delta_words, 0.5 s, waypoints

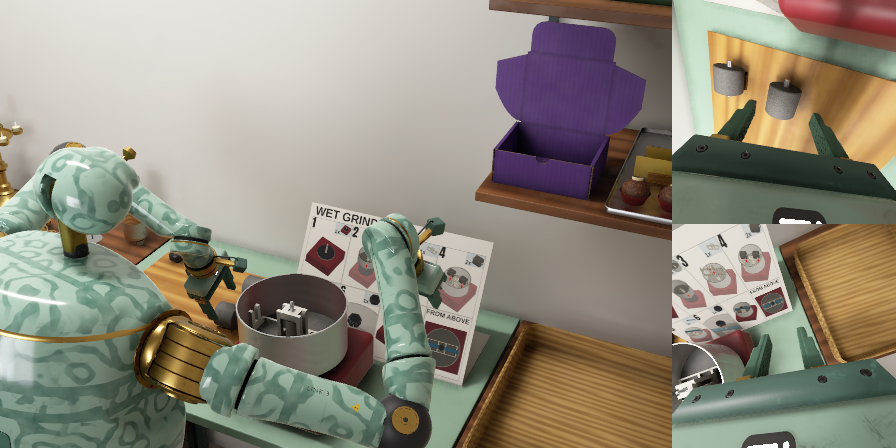R 145 844 1242, 33 82 46, 81 0 -59, 36. L -269 1037 1524, 18 92 34, -40 38 -83, 75. Base. Camera 1133, -1 49 87, 100 2 0

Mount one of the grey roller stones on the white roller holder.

R right 0 L right 7 down 53 away 23 close 10 B500500500
